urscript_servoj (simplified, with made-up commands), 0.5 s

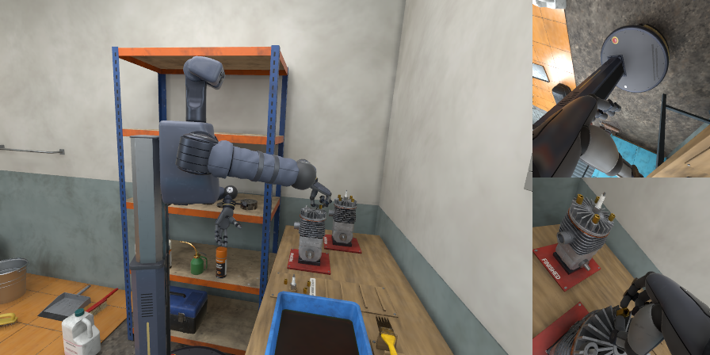R joints 79 -3 -89 71 43 -81 80, 602 115 255, 0 -1 -100, 100 -5 0, 6, tips 17 32 106, 18 61 108, 6 45 64, -10 43 56, -22 42 52. L joints -39 14 9 136 54 -102 136, 199 150 119, 26 -88 -40, 57 -20 80, 96, tips 15 12 123, 21 -106 124, 4 -106 125, -13 -107 122, -28 -104 102. Torso joints 827. Base. Camera 116 -969 602, 20 96 -18, 98 -19 5
right: servoj([1.3803, -0.0569, -1.5522, 1.2332, 0.7424, -1.4084, 1.4031])
right: rq_move(238)
right: set_thumb([0.017, 0.032, 0.106])
right: set_index([0.018, 0.061, 0.108])
right: set_middle([0.006, 0.045, 0.064])
right: set_ring([-0.010, 0.043, 0.056])
right: set_little([-0.022, 0.042, 0.052])
left: servoj([-0.6729, 0.2440, 0.1601, 2.3707, 0.9382, -1.7777, 2.3715])
left: rq_move(0)
left: set_thumb([0.015, 0.012, 0.123])
left: set_index([0.021, -0.106, 0.124])
left: set_middle([0.004, -0.106, 0.125])
left: set_ring([-0.013, -0.107, 0.122])
left: set_little([-0.028, -0.104, 0.102])
set_torso([0.827])
set_base([0.000, 0.000, 0.0000])

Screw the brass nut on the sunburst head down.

right: servoj([1.3760, 0.1192, -1.5198, 1.2330, 1.2084, -0.9077, 0.2892])
right: rq_move(230)
right: set_thumb([0.018, 0.030, 0.106])
right: set_index([0.017, 0.064, 0.108])
right: set_middle([0.006, 0.044, 0.073])
right: set_ring([-0.010, 0.040, 0.062])
right: set_little([-0.021, 0.039, 0.058])
left: servoj([-0.6724, 0.2435, 0.1576, 2.3655, 0.9351, -1.7741, 2.3684])
set_torso([0.828])
set_base([0.000, 0.000, 0.0002])
